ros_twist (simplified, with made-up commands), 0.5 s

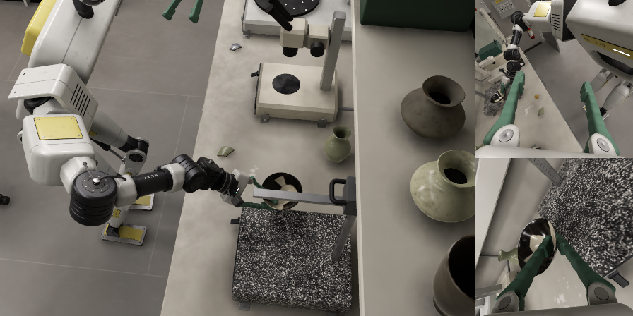R 743 -386 142, 82 2 -57, -40 -69 -60, 4. L 399 78 458, -34 -83 -43, -75 52 -41, 124. Camera 725 -1136 1465, -7 57 -82, 99 11 0

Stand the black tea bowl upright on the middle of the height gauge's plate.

right_twist: {linear: {x: -0.007, y: -0.215, z: -0.003}, angular: {x: 0.00, y: -0.01, z: -0.39}}
right_gripper: {position: 0.000}
left_twist: {linear: {x: 0.000, y: 0.000, z: 0.000}, angular: {x: 0.00, y: 0.00, z: 0.00}}
left_gripper: {position: 0.124}
